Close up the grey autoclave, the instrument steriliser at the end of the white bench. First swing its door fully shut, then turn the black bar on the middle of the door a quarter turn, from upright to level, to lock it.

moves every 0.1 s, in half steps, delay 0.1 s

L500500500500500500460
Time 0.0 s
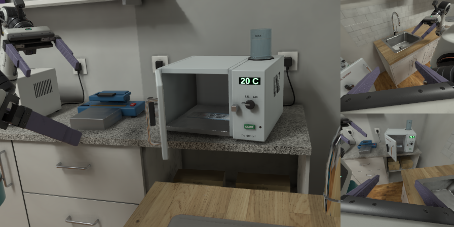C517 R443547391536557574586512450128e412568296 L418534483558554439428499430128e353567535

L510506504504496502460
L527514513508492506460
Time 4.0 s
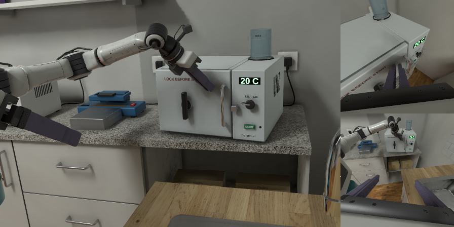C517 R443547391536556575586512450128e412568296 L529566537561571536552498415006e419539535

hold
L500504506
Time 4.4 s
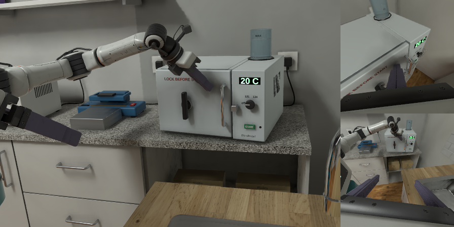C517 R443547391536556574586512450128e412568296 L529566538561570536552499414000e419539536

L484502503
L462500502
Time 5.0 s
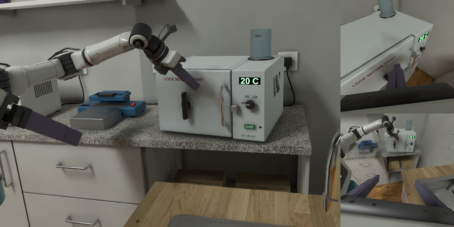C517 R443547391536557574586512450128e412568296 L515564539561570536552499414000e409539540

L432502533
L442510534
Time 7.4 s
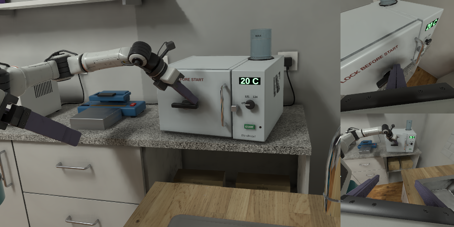C517 R443547391536556574586512450128e412568296 L516578542562569537552499414000e404540542

L492506498
L486492489498500504540
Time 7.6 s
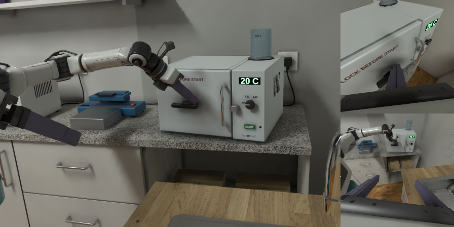C517 R443547391536556574586512450128e412568296 L516578542562569536552499414000e404540542

L475474479500498502540
L465456468500498500540
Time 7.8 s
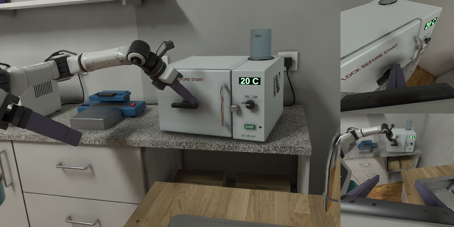C517 R444547391536557574586512450128e412568296 L514577541561570536552499414000e403540542

L458454460500500500540
L456458460500500500540
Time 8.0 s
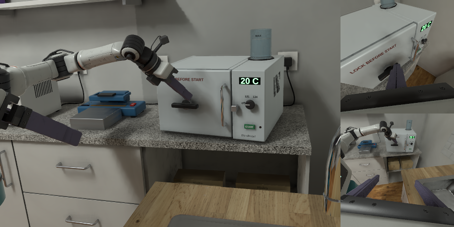C517 R443547391536557574586512450128e412568296 L510571536561570537552499415004e402540542

L458464462500500500540
L462468464500500500540
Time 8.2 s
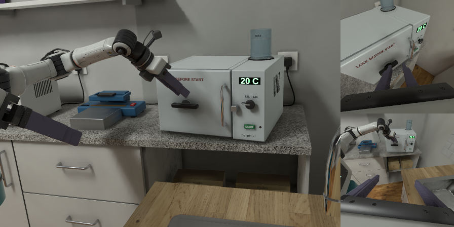C517 R443547391536557574586512450128e412568296 L505567532562570537552499415040e400539543

L467474471500500502540
L477482479498500502540
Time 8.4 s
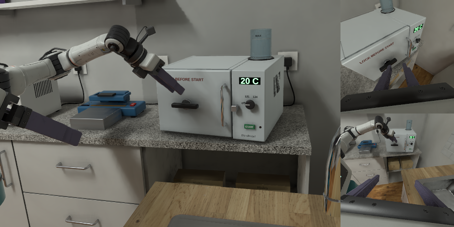C517 R443547391536557574586512450128e412568296 L501564528562570537552499415040e399539543

L488492489498500500540
L496498498500500500540
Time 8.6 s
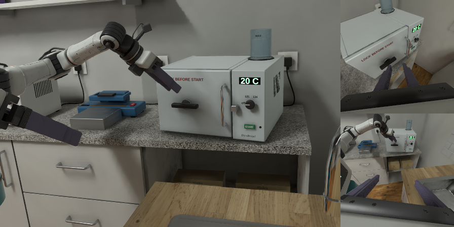C517 R443547391536557574586512450128e412568296 L499562526561570536552499415051e399538543

L500500500500500500540
L502500500500500500540
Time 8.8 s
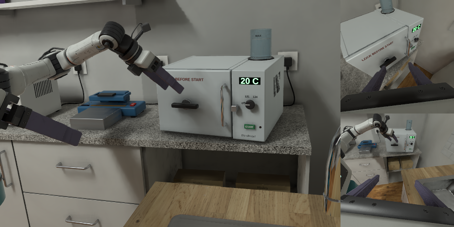C517 R443547391536557574586512450128e412568296 L498562526561570536552499415080e399538543

L500500500500500500540
L500500500500500500540
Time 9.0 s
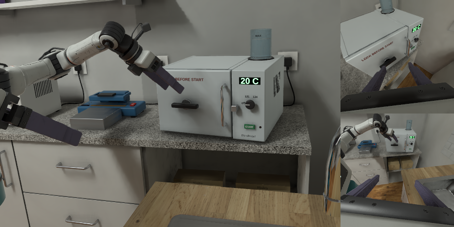C517 R443547391536557574586512450128e412568296 L498562526562570536552499415088e399538543

L500500500500500500529
hold
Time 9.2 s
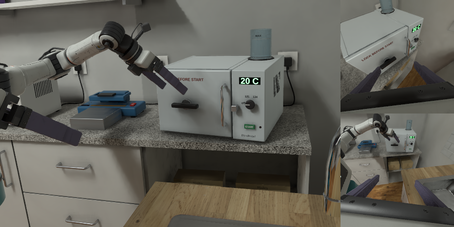C517 R443547391536557574586512450128e412568296 L498562526562570536552499415120e399538543

hold
hold
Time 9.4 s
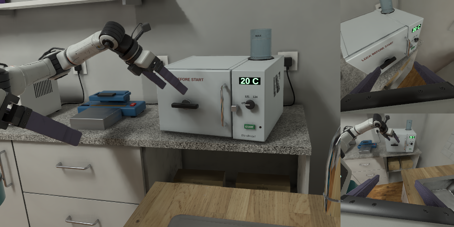C517 R443547391536557574586512450128e412568296 L498562526561570536552499415120e399538543

hold
hold
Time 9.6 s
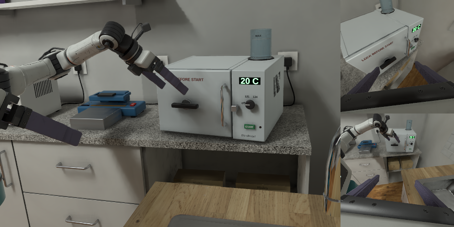C517 R443547391536557574586512450128e412568296 L498562526561570536552499415128e399538543

hold
hold
